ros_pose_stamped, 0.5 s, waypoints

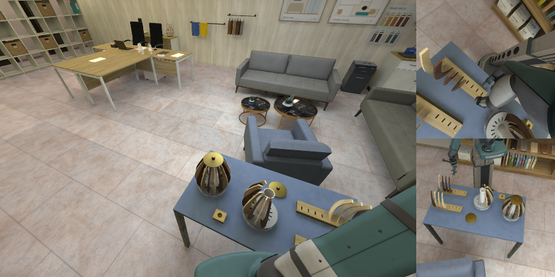R 183 -420 1082, 53 -28 -80, -70 38 -60, 16, tips 15 25 124, 15 69 126, 6 44 74. Base. Camera 23 168 1820, 75 -4 -66, -6 -100 0
pose: {position: {x: 0.1831, y: -0.4199, z: 1.0821}, orientation: {x: -0.487, y: 0.815, z: -0.270, w: 0.164}}
gripper: {position: 0.0163}
thumb: {thumb_x: 0.0148, thumb_y: 0.0251, thumb_z: 0.1240}
index: {index_x: 0.0155, index_y: 0.0693, index_z: 0.1257}
middle: {middle_x: 0.0063, middle_y: 0.0435, middle_z: 0.0739}
base: {forward: 0.0000, left: 0.0000, turn_left: 0.000}

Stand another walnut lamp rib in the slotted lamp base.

pose: {position: {x: 0.1816, y: -0.4719, z: 1.0427}, orientation: {x: -0.484, y: 0.815, z: -0.273, w: 0.162}}
gripper: {position: 0.0158}
thumb: {thumb_x: 0.0150, thumb_y: 0.0255, thumb_z: 0.1240}
index: {index_x: 0.0154, index_y: 0.0691, index_z: 0.1256}
middle: {middle_x: 0.0063, middle_y: 0.0430, middle_z: 0.0736}
base: {forward: 0.0000, left: 0.0000, turn_left: -0.001}
